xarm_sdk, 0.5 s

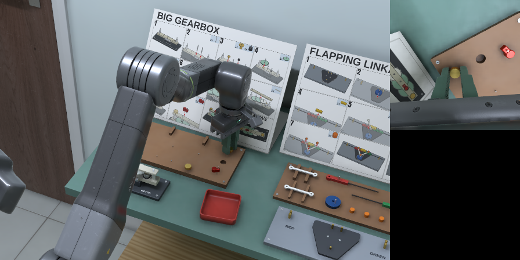R 699 -101 30, 0 0 -100, -92 40 0, 17. Base. Camera -545 -489 1195, 71 28 -65, 38 -92 2
arm.set_servo_cartesian([698.8, -100.9, 29.6, -179.9, -0.1, -113.4])
arm.set_gripper_position(133)
base.move(0.0, 0.0, 0.0)

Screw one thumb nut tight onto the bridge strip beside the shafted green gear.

arm.set_servo_cartesian([692.1, -91.9, 54.9, -180.1, -0.1, -108.7])
arm.set_gripper_position(2)
base.move(0.0, -0.1, 0.0)
